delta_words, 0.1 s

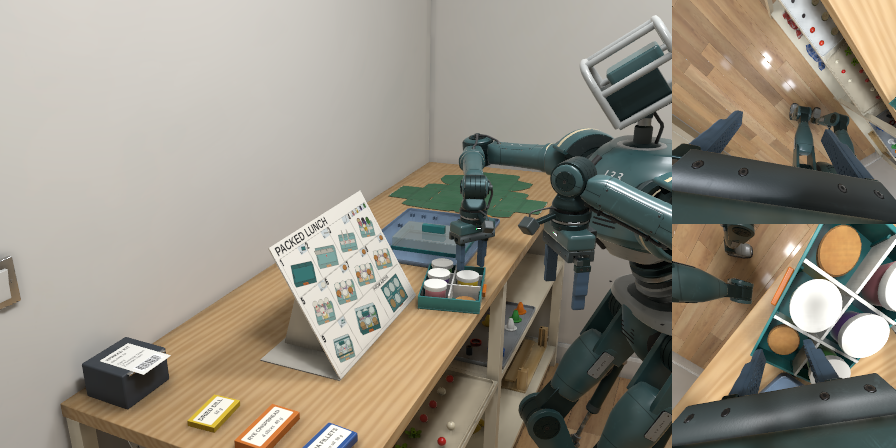R 326 695 1610, -1 100 1, -89 -1 -46, 54. L 394 531 1107, 0 100 0, -10 0 99, 110. Base. Camera 751, -1 34 94, 100 3 0

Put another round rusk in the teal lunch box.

R left 8 up 35 away 17 tipaway 0 L right 0 B500500500
